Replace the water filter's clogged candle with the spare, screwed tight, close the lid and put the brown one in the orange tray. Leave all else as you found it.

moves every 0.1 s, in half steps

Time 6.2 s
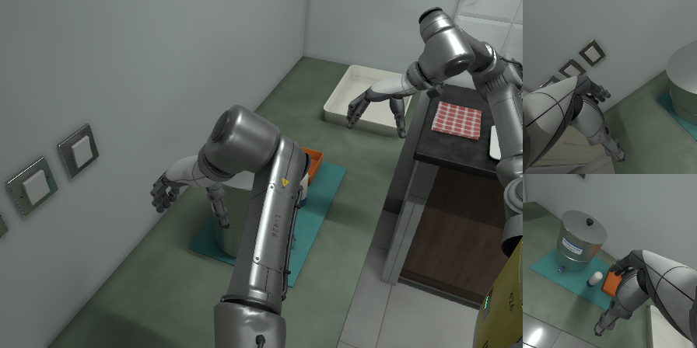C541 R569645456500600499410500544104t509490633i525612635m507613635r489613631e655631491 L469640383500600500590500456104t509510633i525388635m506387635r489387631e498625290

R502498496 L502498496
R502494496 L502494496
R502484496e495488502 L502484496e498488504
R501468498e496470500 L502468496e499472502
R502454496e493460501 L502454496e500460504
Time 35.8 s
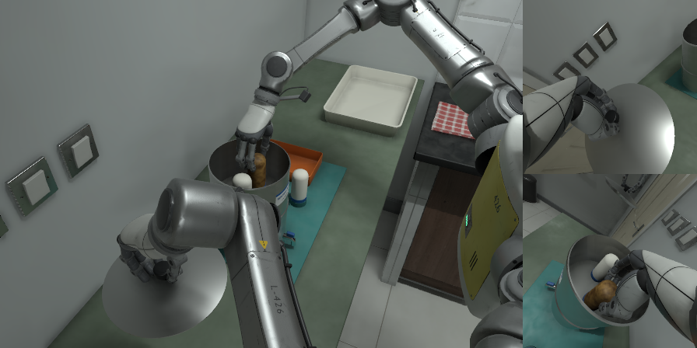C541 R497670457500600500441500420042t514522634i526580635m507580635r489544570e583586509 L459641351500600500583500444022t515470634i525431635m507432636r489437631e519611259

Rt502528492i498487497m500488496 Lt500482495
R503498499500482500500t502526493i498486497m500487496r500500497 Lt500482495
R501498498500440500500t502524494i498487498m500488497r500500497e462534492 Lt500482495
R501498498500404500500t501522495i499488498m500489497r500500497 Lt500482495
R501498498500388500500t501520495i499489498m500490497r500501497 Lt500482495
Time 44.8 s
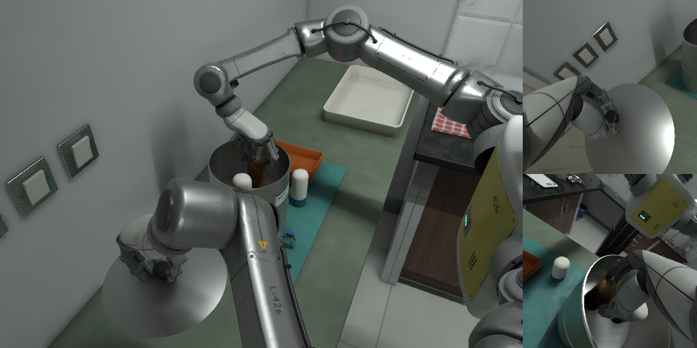C541 R497670457500600501582501443050t513517634i526584636m506583636r489546561e552599487 L459641351500600500583500444022t515470634i525431635m507432636r489437631e519611258

R506498501497616501500t500501500i500499500r500497507 Lt500482495
R504498500497616503500r500498507 Lt500482495
R504498502497616503500r500499505 Lt500482495
R505498502497614503500r500500504e584478562 Lt500482495
R505498502497616503500 Lt500482495
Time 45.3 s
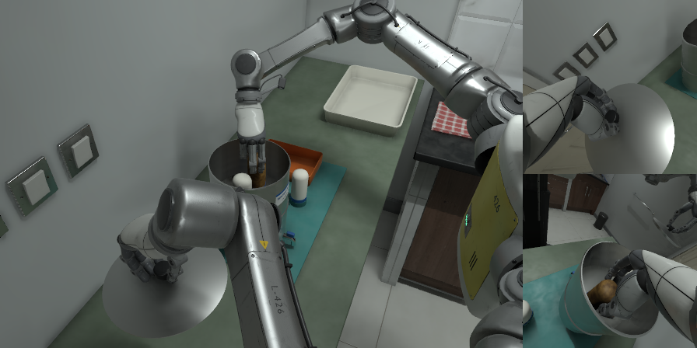C541 R497670457501600501492501400049t513518634i526583636m506583636r489544570e571595505 L459641351500600500583500444022t515470634i525431635m507432636r489437631e519611258

R504498500498616504500 Lt500482495
R504496500497598503500t501503500i500496500m501496500 Lt500482495
R503494499497554503500i499498499m501498499 Lt500482495
R503498499499518502500t501514498i499493499m500493498r500500499 Lt500482495
Rt500501500i500497500m500497500r501500500 Lt500482495
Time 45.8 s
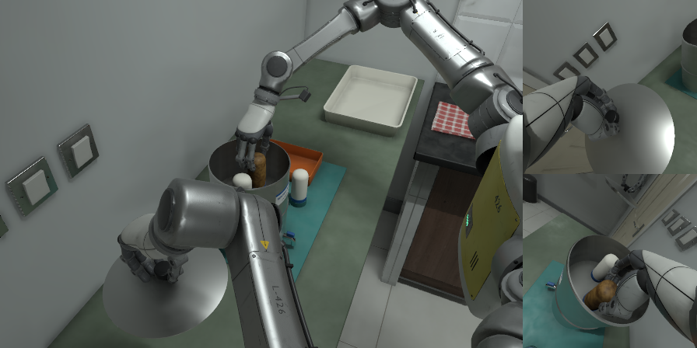C541 R497670457501600500440500420042t514521634i525580635m507580635r489544571e583587509 L459641351500600500583500444022t515470634i525431635m507432636r489437631e519611259

R502500501499484502500t500508499i500497500m500496500 Lt500482495
R503498499500440500500t501518496i499492499m500492498r500500498 Lt500482495i498512496
R502500501500402500500t502527493i498488497m499488496r500500497e435550480 Lt500482495
R502500501500388500500t502523494m499489496 Lt500482495
R501498498500384500500t501521495i499488498m500489497r500500497 Lt500482495
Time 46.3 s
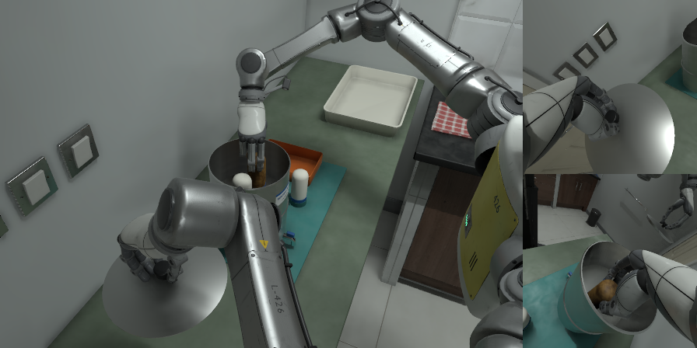C541 R497670458499600500505500400040t514523634i525580635m506580635r490544568e574595506 L459641351500600500583500444022t515470634i525431635m507432636r489437631e519612259

R501498498501384498500t501518496i499489498r500500497 Lt500482495
R503498499503384499500t501517496m500490497r500500497 Lt500482495
R503498499503384499500t500516496i499490498r500500497e413514415 Lt500482495
R503498499503386499500t500515497m500491498r500501497 Lt500482495
R503498499503386499500t500515497r500501497 Lt500482495
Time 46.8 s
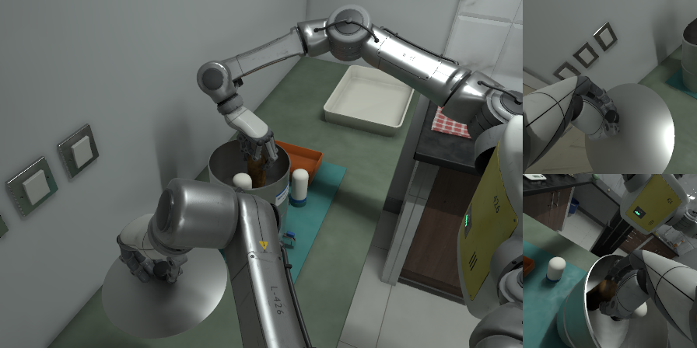C541 R497670457499600498589500454041t514522634i526579635m507579635r489544563e553600489 L459641351500600500583500444022t515470634i525431635m507432636r489437631e519611259

R503498499504384500500t500516497i499491499 Lt500482495
R503496499504384500500t500516497r500501498 Lt500482495
R502496501504402500500t500510499i499495500m500495499r500501499e478472451 Lt500482495
R502498501503444499500t500502500i500499500m500499500r500500501 Lt500482495
Rt500499500i500500499m500501500 Lt500482495
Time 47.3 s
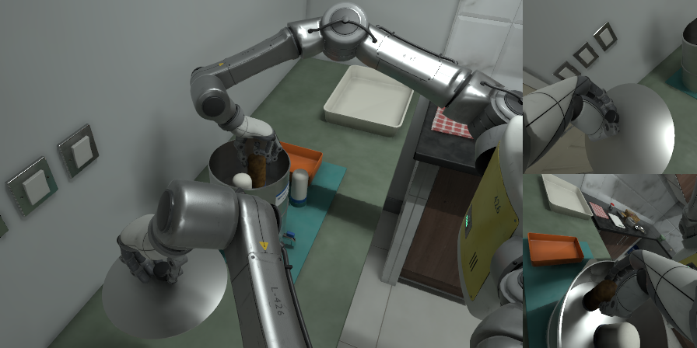C541 R497670457500600499596500528042t514521634i526580636m507580636r489545562e547594477 L459641351500600500583500444022t515470634i525431635m507432636r489437631e519611259

Ri500501500 Lt500482495
R504498502502516501500t500499500i500501500m500501500 Lt500482495
R504498502502560501500i500501500m500501500 Lt500482495
R504500502500596500500t500498500i500502500m500502500 Lt500482495
R503500503499612502500 Lt500482495
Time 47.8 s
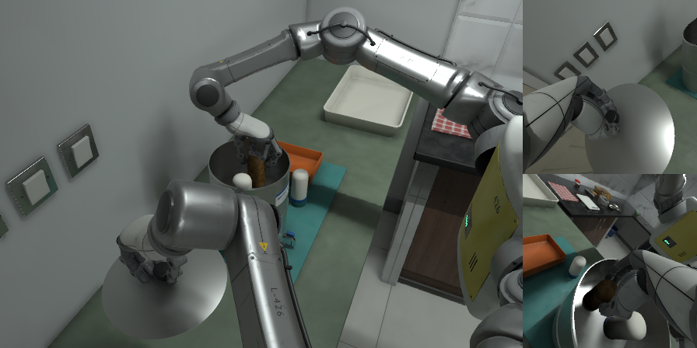C541 R497670457500600501598500481047t513519634i526583636m507583636r489545563e548598481 L459641351500600500583500444022t515470634i525431635m507432636r489437631e519611258

R505500504499614502500i500501500e536520558 Lt500482495
R505498502497614501500r500499503 Lt500482495
R506498501497616501500r500499504 Lt500482495
R504498500497616503500r500499506e572494574 Lt500482495
R504498502497614503500r500500505 Lt500482495
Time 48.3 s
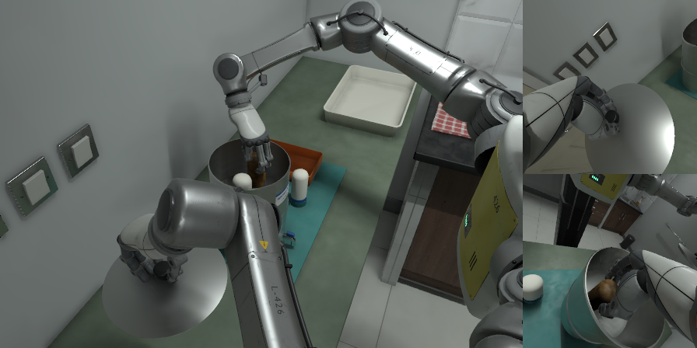C541 R497670457501600501533501406048t513519634i526583636m507583636r490544568e562599498 L459641351500600500583500444022t515470634i525431635m507432636r489437631e519611258

R504496502497614503500r500500504 Lt500482495
R504496500497616503500e585464549 Lt500482495
R504496500498616504500r500500502 Lt500482495
R504496500498598504500t500503500i500497500m500496500 Lt500482495
R504496500498554504500t500502500i500499500m500498500 Lt500482495
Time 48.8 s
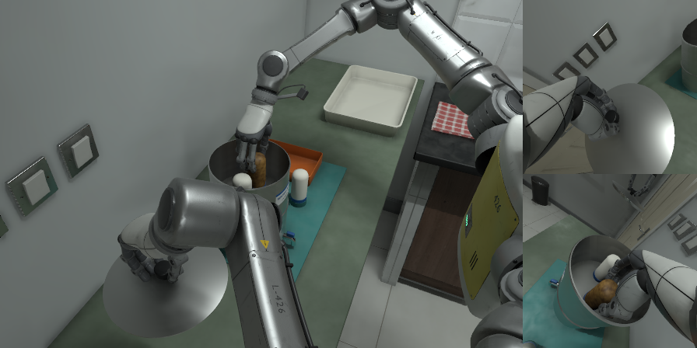C541 R497670457501600500443501418046t513520634i526582636m507582636r489544571e582588509 L459641351500600500583500444022t515470634i525431635m507432636r489437631e519611258

Rt501513498i499493499m500493498r500500499 Lt500482495
Rt500502500i500498500m500499500r500499500 Lt500482495
Rt500504499i500497499m500497499 Lt500482495
R503498499t501516497i499493499m500492498r500500498 Lt500482495
Rt502527493i498487497m499486496r500500497 Lt500482495
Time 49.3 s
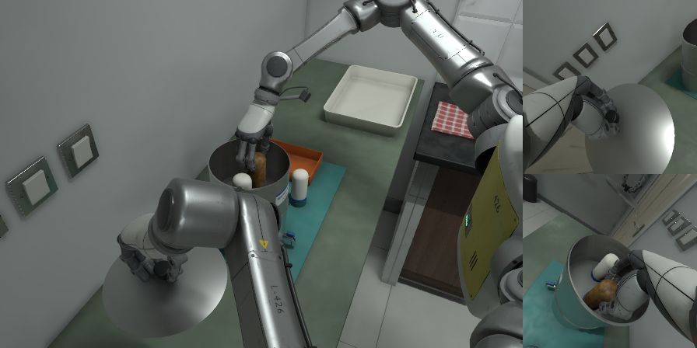C541 R497670457500600500441500419041t514522634i526580635m507580635r489543570e583587509 L459641351500600500583500444022t515470634i525431635m507432636r489437631e519611259

R503498499500484500500t502528493i498487498r500500497 Lt500482495
R503498499500442500500t502527493m499487496r500500497 Lt500482495
R503498499500404500500t502524494r500500497 Lt500482495
R501498498500386500500t501521495i499489498m500489497r500500497 Lt500482495
R501498498500384500500t501518496i499491498m501491497r500500497 Lt500482495
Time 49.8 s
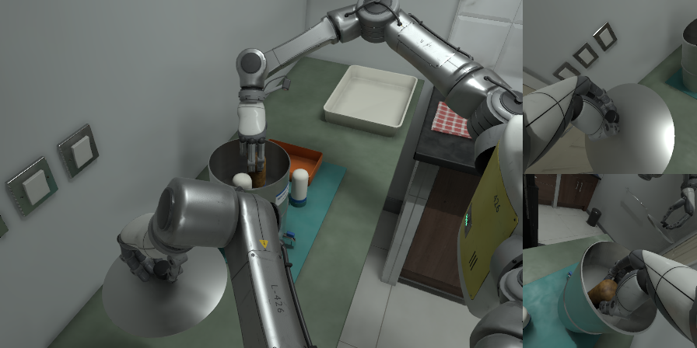C541 R497670457499600500506500400040t514523634i526579635m506579635r490543565e574595507 L459641351500600500583500444022t515470634i525431635m507432636r489437631e519611259

R501498498501384498500t500516497m501492498r500501497 Lt500482495
R501498498501386498500t500514497i499492499r500501497e404522420 Lt500482495
R503498499503386499500t500514497m500492498 Lt500482495
R503498499503386499500t500513497i499493499r500501498 Lt500482495
R503498499503384497500t500513498m500493498 Lt499482495
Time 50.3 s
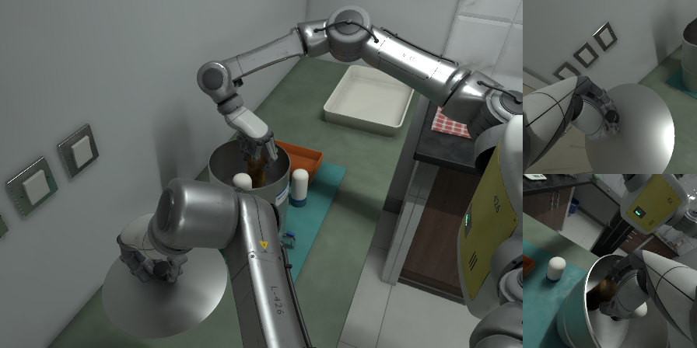C541 R497670457499600498589500454041t514522634i525580636m507580635r489545562e553600489 L459641351500600500583500444022t515470634i525431635m507432636r489437631e519611258

R503496499504384500500t500513498r500501499 Lt499482495
R504496500504386500500t500514498r499502499e467472437 Lt499482495
R504496500504402500500t500508499i500496499m500495499r500501500 Lt499482495
R502496501503446499500t500502500i500499500m500499500r500499500 Lt499482495
R504496502503482499500t500500499i500501500m500501500 Lt499482495
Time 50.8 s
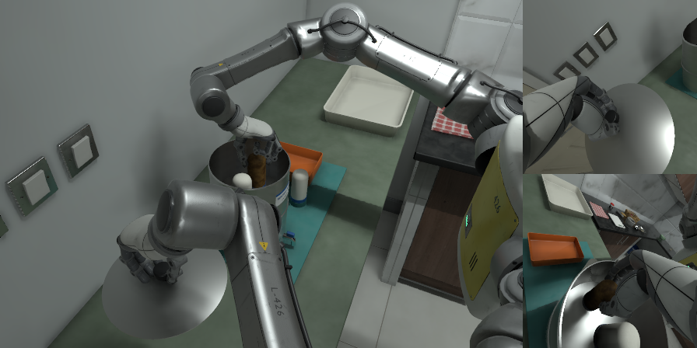C541 R497670457500600499596500527043t514522634i526580636m507580636r489545561e547595478 L459641351500600500583500444022t515470634i525431635m507432636r489437631e519611258

R504498502t500499500 Lt499482495
R504498502502516501500i500501500m500501500 Lt499482495
R504498502500558500500t500499500i500501500m500501500 Lt499482495
R504500502499596502500t500498500i500503500m500503500 Lt499482495
R503500503499612502500m500502500 Lt499482495
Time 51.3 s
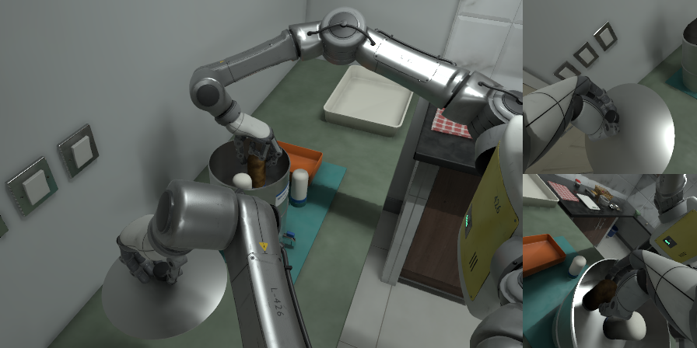C541 R497670457500600501598500481048t513519634i526583636m507583636r489545561e548598481 L459641351500600500583500444022t515470634i525431635m507432636r489437631e519611258

R505500504499616502500e534520557 Lt499482495
R505500502497616501500i499500500r500499505 Lt499482495
R506498501497616501500i500499500r500499506 Lt499482495
R505498502497614501500r500499506 Lt499482495
R504498502497614503500r500500506e580480566 Lt499482495
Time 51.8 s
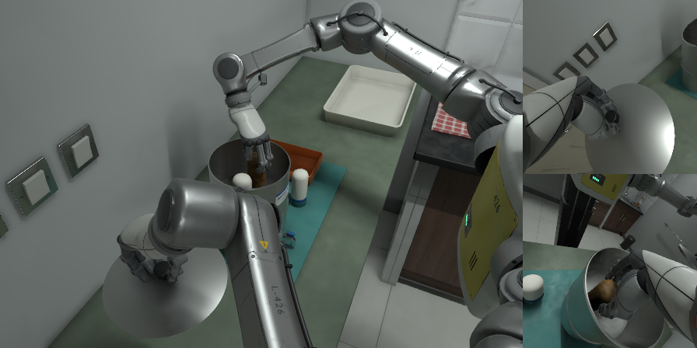C541 R497670457501600501534501406049t513518634i526583636m507584636r489543567e562599498 L459641351500600500583500444022t515470634i525431635m507432636r489437631e519611258

R504498502497616503500 Lt499482495
R504498500498616504500r500500503 Lt499482495
R504498500498616504500 Lt499482495
R504496500498598504500t500503500i500497500m500497500r500500501 Lt499482495
R503494499497556503500t501505500i500495500m500494500 Lt499482495
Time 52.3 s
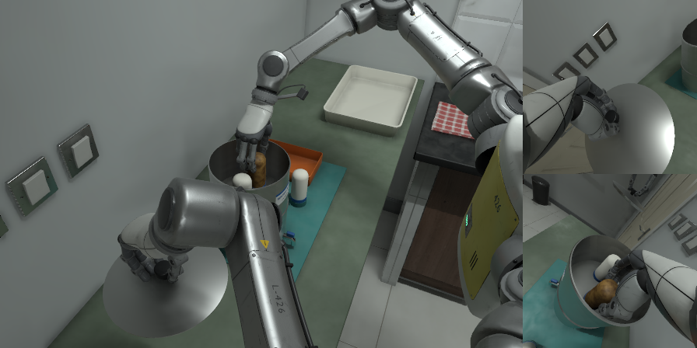C541 R497670457501600501443501418046t513520634i526582636m507582636r489543571e582589509 L459641351500600500583500444022t515470634i525431635m507432636r489437631e519611258

Ri500495500 Lt499482495
Rt500507499m500497499r500500499 Lt499482495
R502500501501482503500t501519496i499492498m500493497r500500497 Lt499482495
R504500500501440503500t502528493i498489497m499489496 Lt499482495
R503498499500404500500t502524494m499490496r500500497 Lt499482495
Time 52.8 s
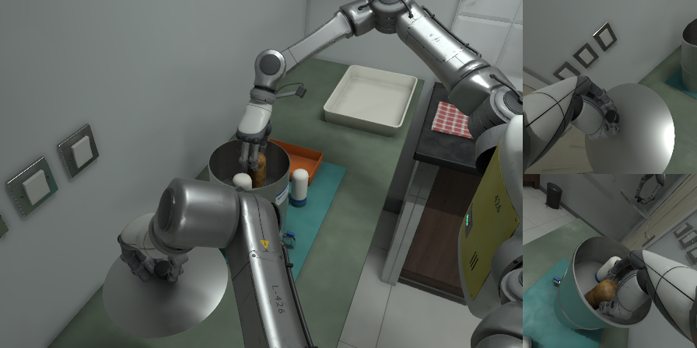C541 R497670457499600500464500407041t514523634i526580635m506580635r489543569e581591510 L459641351500600500583500444022t515470634i525431635m507432636r489437631e519611259

R500498500499388497500t502523495i499488498m500489497r500500497 Lt499482495
R501498498501384498500t501521495i499488498r500500497e404538444 Lt499482495
R502498496500384500500t501519496r500500497 Lt499482495
R503498497501384498500t501518496i499489498m500490497r500501497 Lt499482495
R503498499503384499500t501517497i499490499m500491498r500501497 Lt499482495
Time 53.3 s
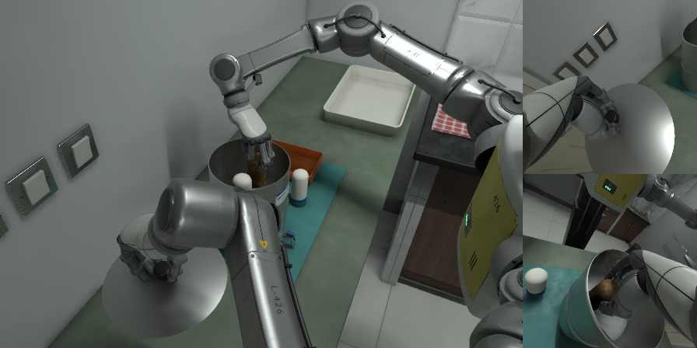C541 R497670457499600499563500422041t514523634i526579635m507580635r489544564e560600497 L459641351500600500583500444022t515470634i525431635m507432636r489437631e519611259

R503498499503384499500t500516497i499491499m500492498r500501497e425504414 Lt499482495
R504498500503386499500t500515497 Lt499482495
R503498499503384499500t500513497i499492498m500493498r500501498 Lt499482495
R503498499503384499500t500512498i499494499m500494499 Lt499482495
R504498502504402500500t500507499i499496499m500496499 Lt499482495
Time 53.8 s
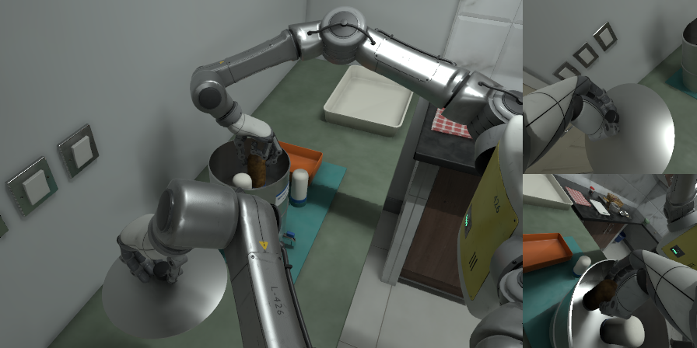C541 R497670457499600498599501513041t514522634i526580636m507580635r489545561e548598481 L459641351500600500583500444022t515470634i525431635m507432636r489437631e519611259

R504496502504444500500t500501500i500499500m500499500r500499501 Lt499482495
R504498502503482499500t500499500i500500501m500501500 Lt499482495
Ri500501500 Lt499482495
R504498502500516500500i500501500m500501500 Lt499482495
R504498502500558500500t500499500m500501500e499520508 Lt499482495
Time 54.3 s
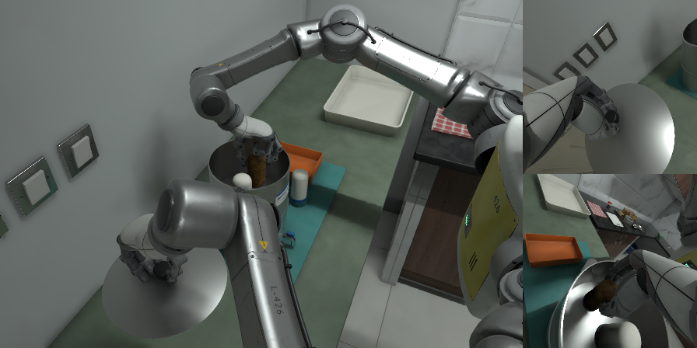C541 R497670457500600500598500519045t514520634i526581636m507581636r489544562e547596478 L459641351500600500583500444022t515470634i525431635m507432636r489437631e519611259

R504498502500594500500t500497500i500503500m500503500 Lt499482495
R504500502500608500500i500503500 Lt499482495
R504500502499612502500m500501500r500500501 Lt499482495
R505500504499612502500i500501500r500499505 Lt499482495
R505498502497614501500t500501500i499499500r500499506e559504570 Lt499482495
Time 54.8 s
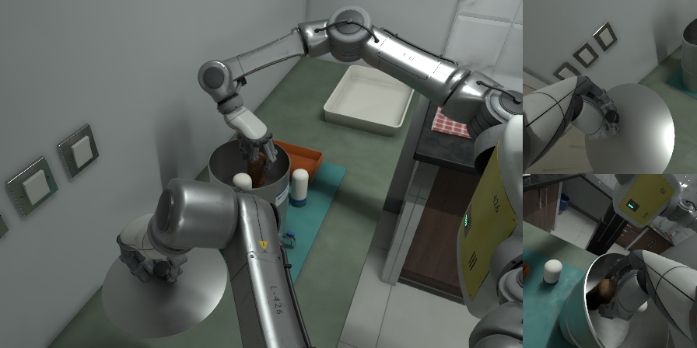C541 R497670457500600502570501429050t513518634i526584636m507584636r489544565e554601490 L459641351500600500583500444022t515470634i525431635m507432636r489437631e519611258

R506498501497614503500r500499506 Lt499482495
R504498500497612503500r500500505 Lt499482495
R504498502497612503500e582478561 Lt499482495
R504498502497612503500 Lt499482495
R504496500498612504500r500500501 Lt499482495
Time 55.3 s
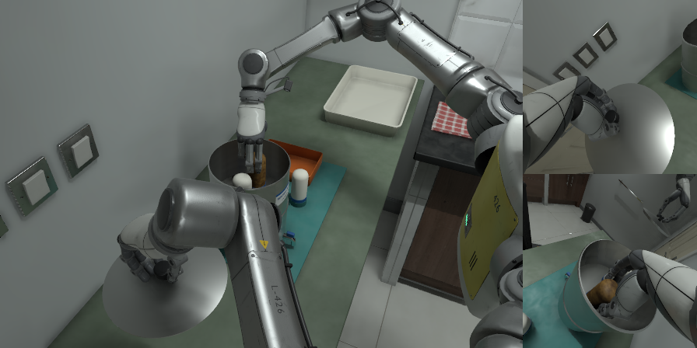C541 R497670457501600501477501403048t513519634i525583636m507583636r489543571e574595507 L459641351500600500583500444022t515470634i525431635m507432636r489437631e519611258

R504496500498596504500t500503500i500496500m500497500 L503498499t499482495
R503496499497554503500t501506500i500494500m500494500 Lt499482495
Ri500494500 Lt499482495
R502498501499502502500t500501500i500498500m500499500 Lt499482495
Rt501513498i499493499m500495498r500500499 Lt499482495
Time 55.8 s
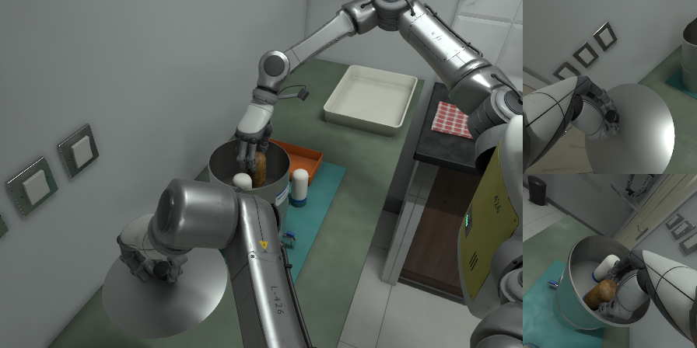C541 R497670457500600500446500416044t514520634i526580636m507580636r489543571e583589510 L459641351500600500583500444022t515470634i525431635m507432636r489437631e519611259

R504498500t503528493i499486497m499488496r500500497 Lt499482495
Rt504540486i498479494m499481493 Lt499482495
R503498499500482500500t504539486r500500497 Lt499482495
R503498499500442500500t504540486i497477493m500480493r500500497 Lt499482495
R503498499500408500500t504539486r500500497 Lt499482495
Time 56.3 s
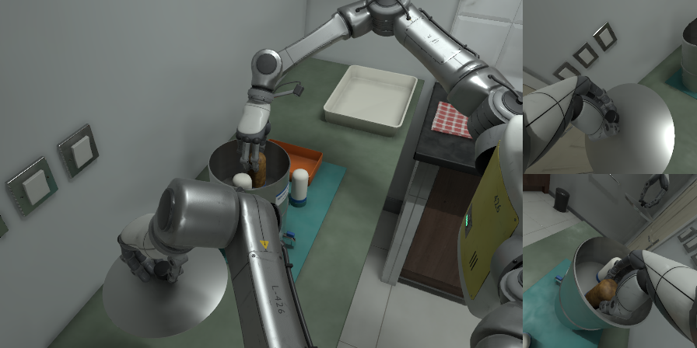C541 R497670458500600500470500405040t514523634i526579636m507579635r489543567e580592510 L459641351500600500583500444022t515470634i525431635m507432636r489437631e519611258

R503498499500392500500t504539486r500500497 Lt499482495
R503498497500388500500t504538486r500501497e405534442 Lt499482495
R503498497501388498500t504537487i497478494m499481493r500501497 Lt499482495
R503498499503388499500t504537487r500501497 Lt499482495
R504498500503388499500t504536488m499482494 Lt499482495
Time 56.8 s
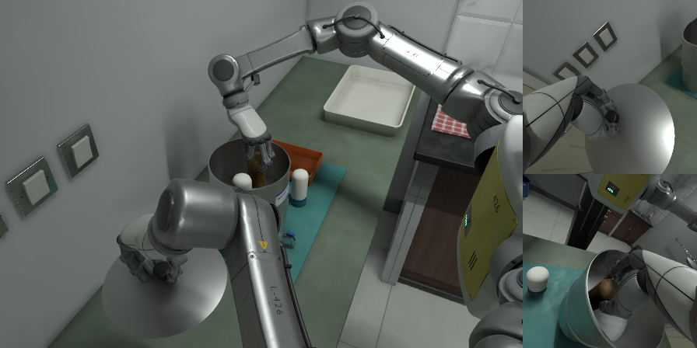C541 R497670457499600499565500424040t514523634i526579636m507579635r489545562e560601497 L459641351500600500583500444022t515470634i525431635m507432636r489437631e519611258

R504498500503388499500t503536488r500501498 Lt499482495
R504496500503388499500t503536488i498479494e439494420 Lt499482495
R504496500504388500500t503536488r500502499 Lt499482495
R504496502504388500500t503535488m500483494 Lt499482495
R504496502504404500500t503535488 Lt499482495
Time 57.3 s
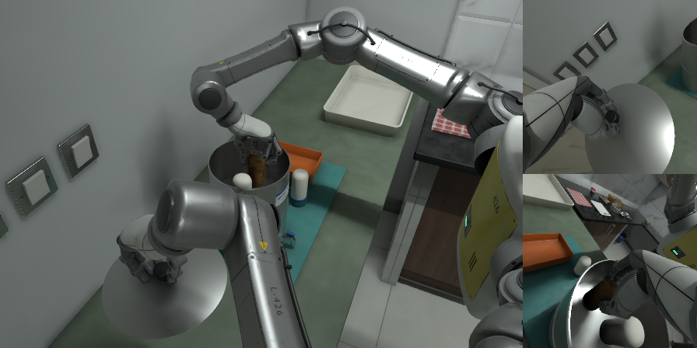C541 R497670457500600498599501514040t514523634i527579636m507578635r489547560e548598481 L459641351500600500583500444022t515470634i525431635m507432636r489437631e519611258

R504492502504446500500t503535489i497480495 Lt499482495
R504490502503480499500t503535489 Lt499482495
Rt503535489 Lt499482495
Rt503535489 Lt499482495
Rt503535489 Lt499482495
Rt503535489 Lt499482495
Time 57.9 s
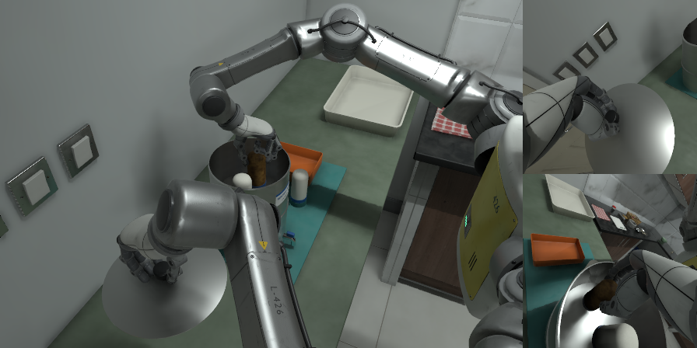C541 R497669457500600500596500529040t514523634i526579636m507578635r489547560e547595478 L459641351500600500583500444022t515470634i525431635m507432636r489437631e519611258

R504488502t503535489e496492489 Lt499482495
R504468502t503535489e499474482 Lt499482495
R504440502500498500500t503535489e505460480 Lt499482495
R504410502500490500500t503535489m499484495e509450480 Lt499482495
R504388502500482500500t503535489e516430470 Lt499482495
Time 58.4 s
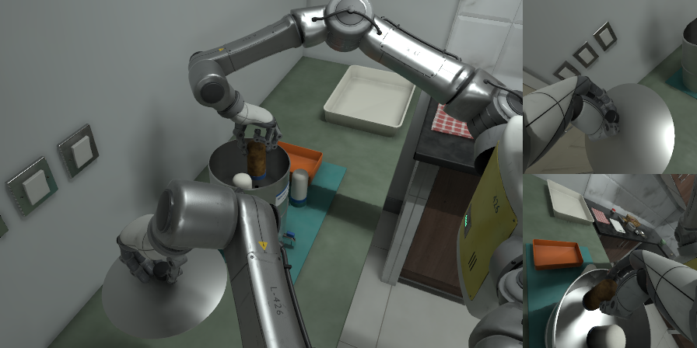C541 R497658457500600500595500532040t514523634i526579636m507578635r489547560e549586475 L459641351500600500583500444022t515470634i525431635m507432636r489437631e519611258

R504376500502476501500t503534489e519424462 Lt499482495
R509376509503470503500t503534489e529426474 Lt499482495
R522390534503462508500t503535489e549430502 Lt499482495
R537420565504460515500t503535489 Lt499482495
R552462595508460521500t503535489 Lt499482495
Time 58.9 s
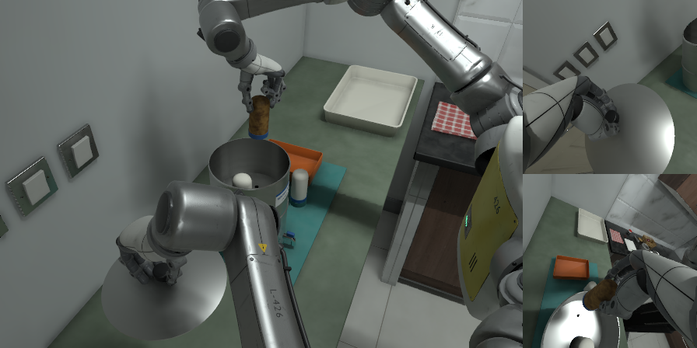C541 R500630463494600501581504558040t514523634i526579636m506578635r489547560e562566475 L459641350500600500583500444022t515470634i525431635m507432636r489437631e519611259

R559500614512462527500t503535489 Lt499482495
R560530616516464529500t503535489 Lt499482495
R551552606516468529500t503534489 Lt499482495
R542574593516472529500t503534489 Lt499482495
R533590583517476530500t503535489 Lt499482495
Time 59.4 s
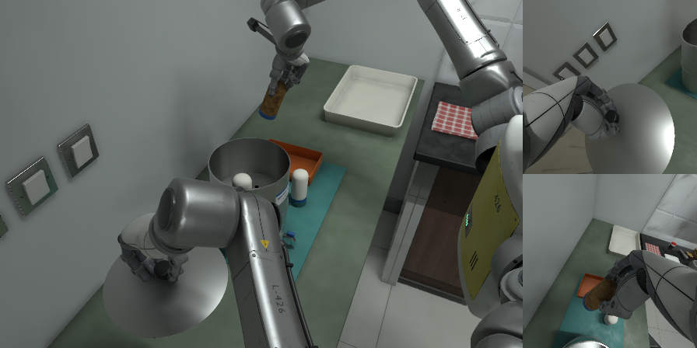C541 R512639492467594507556514582040t514523634i526579636m506578635r489547560e589565499 L459641351500600500583500444022t515470634i525431635m507432636r489437631e519611259

R531600577517480530500t503535489 Lt499482495
R531604577518482528500t503535489 Lt499482495
R529604577518482528500t503535489 Lt499482495
R528606574518482528500t503535489m500484495e534570550 Lt499482495
R528612565520482529500t503534489 Lt499482495
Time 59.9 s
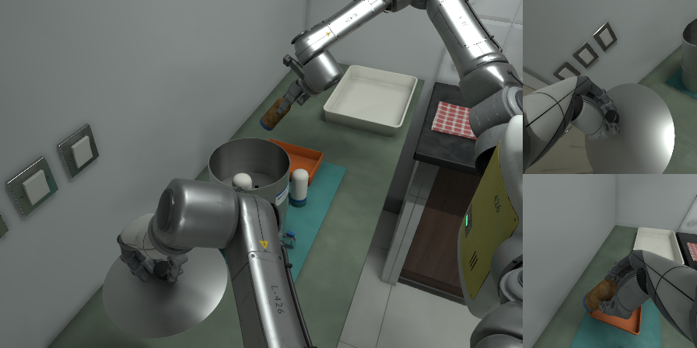C541 R517665512443581513536511592040t514523634i526579636m506578635r489547560e602578513 L459641351500600500583500444022t515470634i525431635m507432636r489437631e519611259

R524616554522484529500t503534489 Lt499482495
R518610534521486527500t503534489 Lt499482495
R512598516518488523500t503535489 Lt499482495
R508576506514492517500t503535489 Lt499482495
R505552498510494513500t503535489e459542499 Lt499482495
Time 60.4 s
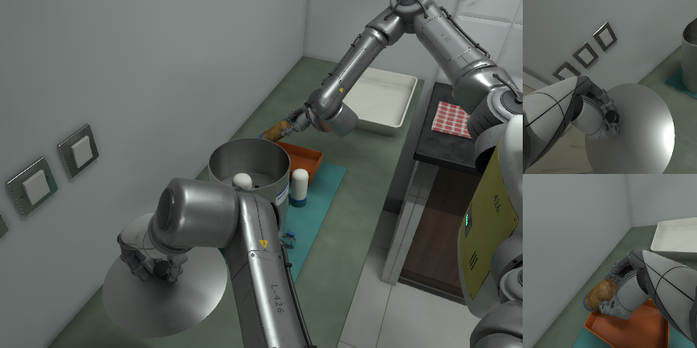C541 R520691522426565516523502597040t514523634i526579636m507578635r489547560e598596519 L459641351500600500583500444022t515470634i525431635m507432636r489437631e519611259

R505524498t503534489 Lt499482495
Rt503534489 Lt498482495
Rt502534489m500484495 Lt498482495
Rt503535489 Lt498482495
Rt503535489 Lt498482495
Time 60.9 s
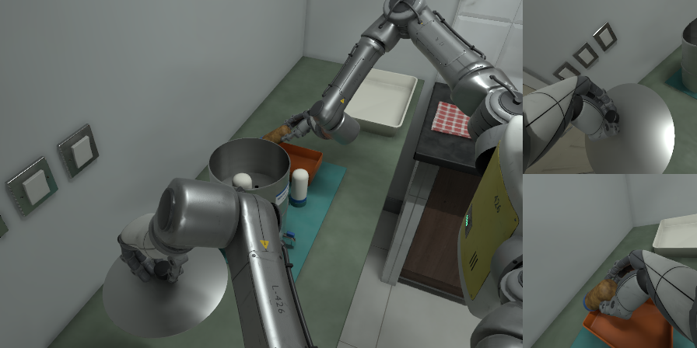C541 R520694521424562517522500598040t514523634i526579636m507578635r489547560e595598518 L459641351500600500583500444022t515470634i525432635m507432636r489437631e519611259

Rt502535489 Lt498482495
R499498497t502534489 Lt498482495
Rt502534489 Lt498482495
R502498496t502534489 Lt498482495
Rt503535489 Lt498482495
Rt503535489 Lt498482494
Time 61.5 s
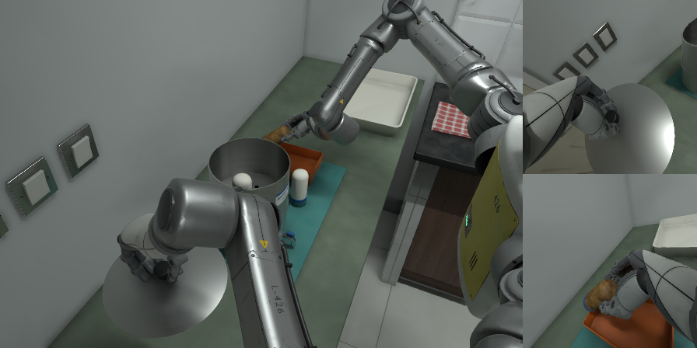C541 R520694521424562517522500598040t514523634i526579636m507578635r489547560e595598518 L459641351500600500583500444022t515470634i525432635m507432636r489437631e519612259

R503498499t503534489 Lt498482494
R505518494t503534489 Lt498482495
R510546487t503534489 Lt498482495
R510562487t503534489 Lt498482495
R505560494t503534489 Lt498481495
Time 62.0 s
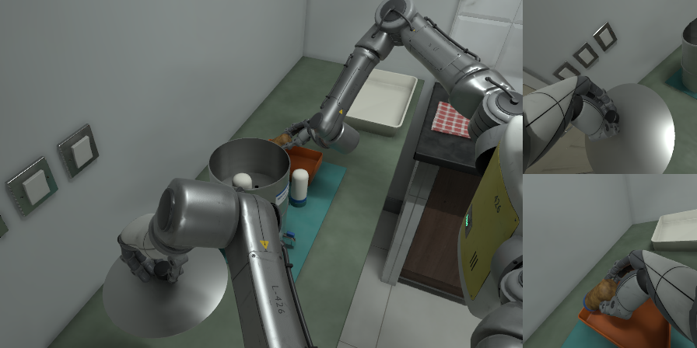C541 R521703519424562517522500598040t514523634i526579636m507578635r489547560e590604518 L459641351500600500583500444022t515470634i525432635m507432636r489437631e519612259

R511550496t503535489e469538495 Lt498481495
R520536496t503534489 Lt498481495
R525528494t503534489 Lt498482494
R525524494t503534489 Lt498482494
R520526496t503534489 Lt498482494
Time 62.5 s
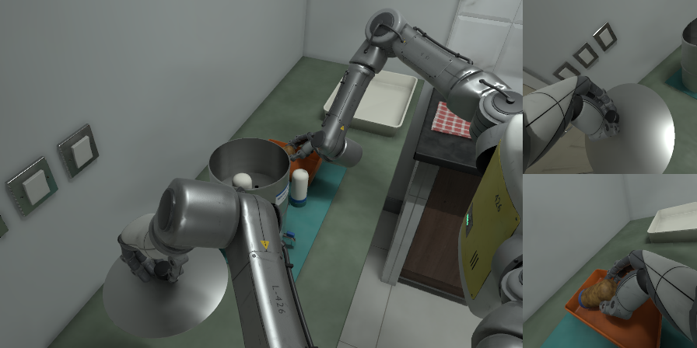C541 R525713518423562517522500598040t514523634i527579636m507579636r489547560e586612518 L459641351500600500583500444022t515470634i525432635m507432636r489437631e519611258

R518528495t503534489e471512487 Lt498482495
R516528494t503533489e449504473 Lt498482495
R513524495t502529492i497483496m500487495e444500468 Lt498482495
R508516497t501512498i498493499m500494498e461500478 Lt498482495
R505506498t500499500i500500501m500501500 Lt498482495
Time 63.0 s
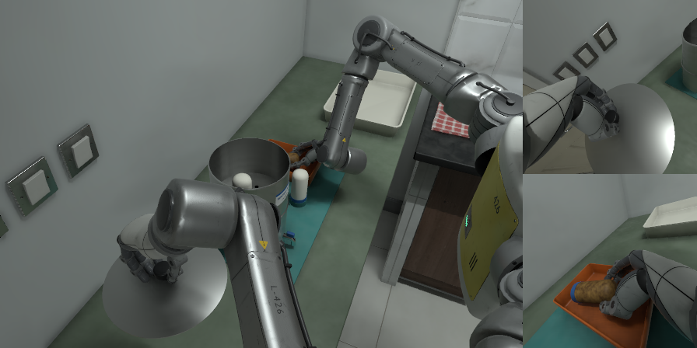C541 R528719517423561517522500598040t514522634i526579636m508579636r489547560e578613513 L459641351500600500583500444022t515470634i525432635m507432636r489437631e519612259

Ri500501500 Lt498481495
R503498499501500498500m500501500 Lt498481495
R502496501t500500499i500500499m500501500 Lt498481495
Rt500499500i500502500m500502500 Lt498482495
Rt499495500i500505500m500506499r500499502 Lt498482494
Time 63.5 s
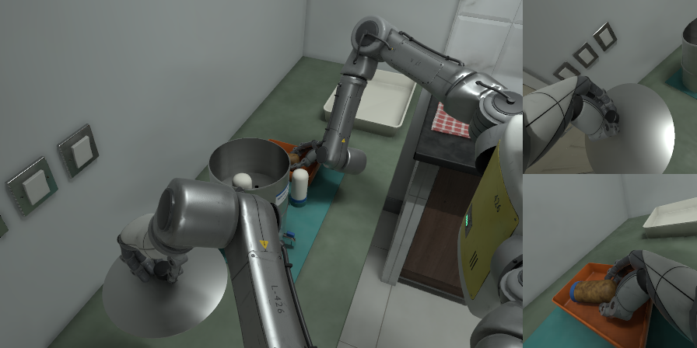C541 R528719517424562517522500598046t514520634i527581636m507581636r489547560e577613513 L459641351500600500583500444022t515470634i525432635m507432636r489437631e519611259

Ri499505500m500505499r500498505 Lt498482494
Rt500498500i499502500m499502499r500499506 Lt498481494
R503498499t500501500i499499500r500499506 Lt498482495
Rm500498500r500499505 Lt498482495
Rr500498504 Lt498482495
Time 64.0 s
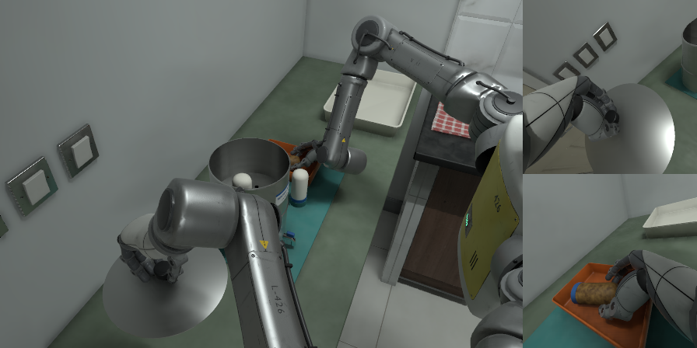C541 R529719517424562517522500598051t513517634i526584636m507585635r489545568e577613513 L459641351500600500583500444022t515470634i525432635m507432636r489437631e519611259

Rt500501500m500499500r500499503 Lt498482495
Lt498482495
R503486499t500498500i500503500m500503500 Lt498482495
R503454497502498496500e537470516 Lt498482495
R502426490507492490500i500502500e559454524 Lt498482495
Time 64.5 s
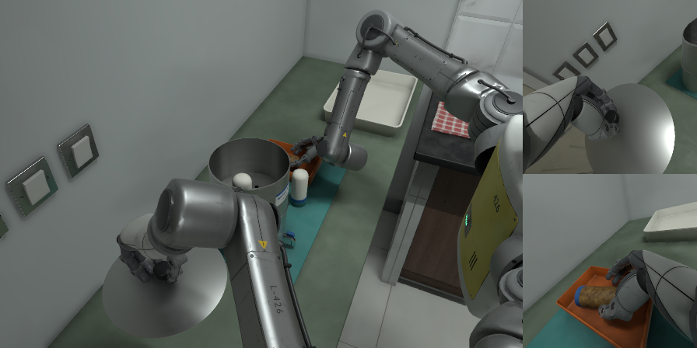C541 R529713517425564517521498598054t513516634i526587636m507586635r489544571e580610514 L459641351500600500583500444022t515470634i525432635m507432636r489437631e519611259

R503416479515482476500e565444522 Lt498482495
R500414471522472466500t500499500e558442513 Lt498482495
R497416468523466462500e558442508 Lt498482495
R496422465522464461500e560450507 Lt498482495
R497434463519462462500e551456503 Lt498482495
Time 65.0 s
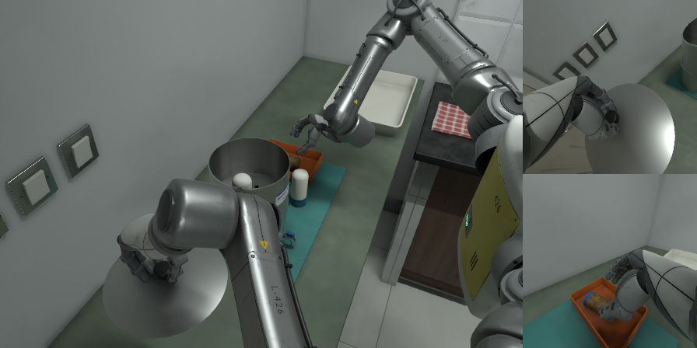C541 R529693509444582513490478597055t513515634i526587636m507587635r489544571e597595518 L459641351500600500583500444022t515470634i525432635m507432636r489437631e519611259

R497448462516460463500e543466502 Lt498482495
R499464458516458465500e531474499 Lt498482495
R499476453513456466500e523484497 Lt498482495
R498486451510456467500e514486498 Lt498482495
R496494450508454467500e502482495 Lt498482495
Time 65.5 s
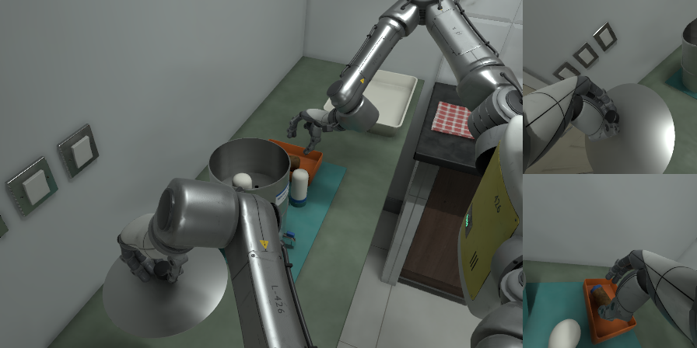C541 R529686497468595507447476582055t513515634i526587636m507587635r489544571e605588518 L459641351500600500583500444022t515470634i525432635m507432636r489437631e519612259

R497502448508452468500e498488495 Lt498482495
R498506446505452469500e500496500 Lt498482495
R500508447500452470500e494492495 Lt498482495
R498508451498454471500 Lt498482495
R498508455496460474500 Lt498482495
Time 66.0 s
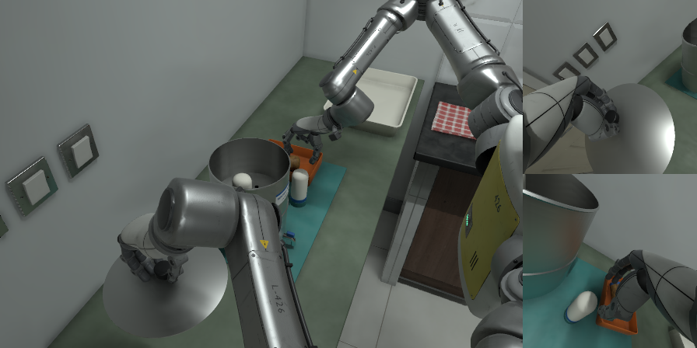C541 R529688483494600502414493551055t513515634i526587636m507587635r489544571e604585516 L459641351500600500583500444022t515470634i525432635m507432636r489437631e519611259

R500506465496470480500e489498495 Lt498482495
R501502483497484492500e500508504 Lt498482495
R502500495497494497500e504512506 Lt498482495
Lt498482495
Lt498482495
